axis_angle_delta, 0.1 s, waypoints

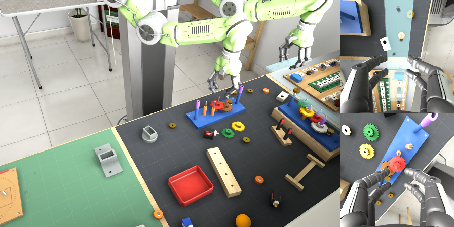R 408 55 103, 0 0 -100, -82 -57 0, 31, tips 19 -23 146, 18 24 146, -18 23 147, -18 -23 146. L 427 397 148, 0 -1 -100, -100 1 0, 38, tips 19 27 146, 18 -27 146, -18 -27 145, -18 27 145. Base. Camera 952 -525 688, -61 39 -69, 50 87 6

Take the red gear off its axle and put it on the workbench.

right position: 0.0 0.0 -2.0; gripper: 3.2; thumb: 0.0 0.0 0.0; index: 0.0 0.0 0.0; middle: 0.0 0.0 0.0; ring: 0.0 0.0 0.0
left position: 0.0 0.0 0.0; rotation: 0.98 -0.19 0.01 0.1; gripper: 2.3; thumb: 0.0 -2.1 -0.7; index: 0.0 3.4 -1.5; middle: 0.0 3.5 -1.6; ring: 0.0 -3.4 -1.4
base: 0.0 0.1 0.0
